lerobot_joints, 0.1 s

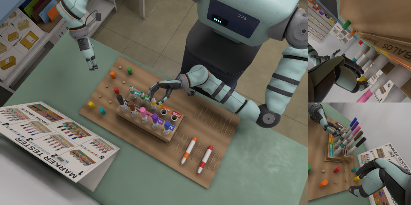R joints 45 89 -22 99 129 -77 -3, 514 -364 180, 0 0 -100, 69 72 0, 30, tips 13 18 105, 18 61 106, 4 61 105. L joints 63 26 -74 114 -11 -70 13, 501 -93 116, 100 0 -2, 0 100 2, 19, tips 12 -24 104, 18 -56 105, 3 -56 105. Torso joints 187. Base. Camera 747 77 922, -28 -20 -94, -54 84 -2
{"right_j1.pos": 45.3, "right_j2.pos": 88.6, "right_j3.pos": -21.9, "right_j4.pos": 99.1, "right_j5.pos": 129.3, "right_j6.pos": -77.2, "right_j7.pos": -3.3, "right_grip.pos": 38, "right_thumb_x.pos": 12.8, "right_thumb_y.pos": 17.7, "right_thumb_z.pos": 104.5, "right_index_x.pos": 17.6, "right_index_y.pos": 60.9, "right_index_z.pos": 105.7, "right_middle_x.pos": 3.6, "right_middle_y.pos": 60.7, "right_middle_z.pos": 105.3, "left_j1.pos": 62.8, "left_j2.pos": 25.9, "left_j3.pos": -74.2, "left_j4.pos": 113.8, "left_j5.pos": -11.2, "left_j6.pos": -69.9, "left_j7.pos": 12.9, "left_grip.pos": 24, "left_thumb_x.pos": 12.1, "left_thumb_y.pos": -24.2, "left_thumb_z.pos": 104.4, "left_index_x.pos": 18.1, "left_index_y.pos": -56.1, "left_index_z.pos": 105.4, "left_middle_x.pos": 3.5, "left_middle_y.pos": -56.1, "left_middle_z.pos": 105.4, "t1.pos": 186.8, "forward.pos": 0.0, "left.pos": 0.0, "turn_left.pos": 0.0}

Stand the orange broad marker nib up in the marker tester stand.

{"right_j1.pos": 45.2, "right_j2.pos": 88.6, "right_j3.pos": -22.0, "right_j4.pos": 99.2, "right_j5.pos": 129.3, "right_j6.pos": -77.2, "right_j7.pos": -3.3, "right_grip.pos": 38, "right_thumb_x.pos": 13.0, "right_thumb_y.pos": 18.5, "right_thumb_z.pos": 103.9, "right_index_x.pos": 17.4, "right_index_y.pos": 60.2, "right_index_z.pos": 105.5, "right_middle_x.pos": 3.6, "right_middle_y.pos": 60.8, "right_middle_z.pos": 105.3, "left_j1.pos": 61.5, "left_j2.pos": 26.0, "left_j3.pos": -72.4, "left_j4.pos": 118.1, "left_j5.pos": -5.7, "left_j6.pos": -74.6, "left_j7.pos": 11.8, "left_grip.pos": 31, "left_thumb_x.pos": 12.2, "left_thumb_y.pos": -21.3, "left_thumb_z.pos": 104.4, "left_index_x.pos": 18.1, "left_index_y.pos": -57.4, "left_index_z.pos": 105.4, "left_middle_x.pos": 3.5, "left_middle_y.pos": -58.6, "left_middle_z.pos": 105.4, "t1.pos": 186.9, "forward.pos": 0.0, "left.pos": 0.0, "turn_left.pos": 0.0}
